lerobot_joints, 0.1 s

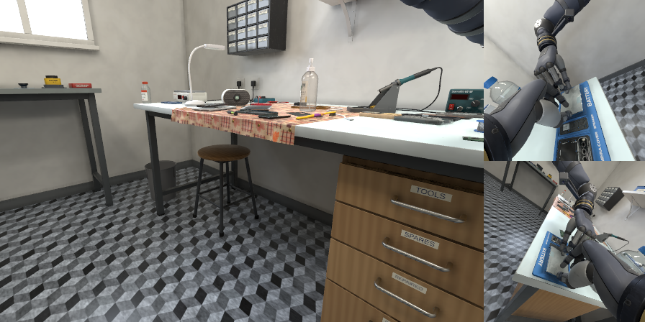R joints 45 7 -22 43 76 -73 -81, 625 -51 789, 1 33 -94, 17 93 33, 1, tips 15 35 125, 16 58 125, 6 44 74, -10 40 66, -21 39 60. L joints 57 13 -64 40 113 -57 -79, 628 18 789, -1 -30 -95, -18 94 -29, 0, tips 15 -35 124, 16 -58 126, 6 -44 74, -10 -40 66, -22 -39 59. Torso joints 701. Base. Camera 16 160 856, 66 69 -29, 72 -69 0
{"right_j1.pos": 45.1, "right_j2.pos": 7.1, "right_j3.pos": -21.7, "right_j4.pos": 42.9, "right_j5.pos": 76.5, "right_j6.pos": -73.2, "right_j7.pos": -81.5, "right_grip.pos": 1, "right_thumb_x.pos": 14.9, "right_thumb_y.pos": 35.1, "right_thumb_z.pos": 124.6, "right_index_x.pos": 16.0, "right_index_y.pos": 58.5, "right_index_z.pos": 125.1, "right_middle_x.pos": 6.3, "right_middle_y.pos": 43.8, "right_middle_z.pos": 74.4, "right_ring_x.pos": -9.8, "right_ring_y.pos": 40.2, "right_ring_z.pos": 65.9, "right_little_x.pos": -21.2, "right_little_y.pos": 39.3, "right_little_z.pos": 59.7, "left_j1.pos": 57.0, "left_j2.pos": 12.9, "left_j3.pos": -64.4, "left_j4.pos": 39.6, "left_j5.pos": 112.9, "left_j6.pos": -57.0, "left_j7.pos": -79.4, "left_grip.pos": 0, "left_thumb_x.pos": 14.9, "left_thumb_y.pos": -35.4, "left_thumb_z.pos": 124.4, "left_index_x.pos": 16.3, "left_index_y.pos": -57.9, "left_index_z.pos": 125.5, "left_middle_x.pos": 6.2, "left_middle_y.pos": -43.8, "left_middle_z.pos": 74.3, "left_ring_x.pos": -9.6, "left_ring_y.pos": -40.2, "left_ring_z.pos": 66.0, "left_little_x.pos": -21.6, "left_little_y.pos": -39.2, "left_little_z.pos": 59.4, "t1.pos": 701.5, "forward.pos": 0.0, "left.pos": 0.0, "turn_left.pos": 0.0}

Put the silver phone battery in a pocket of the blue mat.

{"right_j1.pos": 45.0, "right_j2.pos": 6.7, "right_j3.pos": -21.6, "right_j4.pos": 42.6, "right_j5.pos": 76.7, "right_j6.pos": -72.9, "right_j7.pos": -81.9, "right_grip.pos": 0, "right_thumb_x.pos": 16.4, "right_thumb_y.pos": 43.9, "right_thumb_z.pos": 121.7, "right_index_x.pos": 16.0, "right_index_y.pos": 58.8, "right_index_z.pos": 125.1, "right_middle_x.pos": 6.3, "right_middle_y.pos": 43.9, "right_middle_z.pos": 74.6, "right_ring_x.pos": -9.9, "right_ring_y.pos": 40.6, "right_ring_z.pos": 66.0, "right_little_x.pos": -21.0, "right_little_y.pos": 39.3, "right_little_z.pos": 60.0, "left_j1.pos": 56.8, "left_j2.pos": 12.4, "left_j3.pos": -64.2, "left_j4.pos": 39.0, "left_j5.pos": 113.1, "left_j6.pos": -57.0, "left_j7.pos": -80.0, "left_grip.pos": 0, "left_thumb_x.pos": 16.8, "left_thumb_y.pos": -44.0, "left_thumb_z.pos": 122.3, "left_index_x.pos": 16.3, "left_index_y.pos": -58.2, "left_index_z.pos": 125.6, "left_middle_x.pos": 6.2, "left_middle_y.pos": -43.7, "left_middle_z.pos": 74.4, "left_ring_x.pos": -9.7, "left_ring_y.pos": -40.2, "left_ring_z.pos": 66.1, "left_little_x.pos": -21.4, "left_little_y.pos": -39.1, "left_little_z.pos": 59.2, "t1.pos": 701.5, "forward.pos": 0.0, "left.pos": 0.0, "turn_left.pos": 0.0}
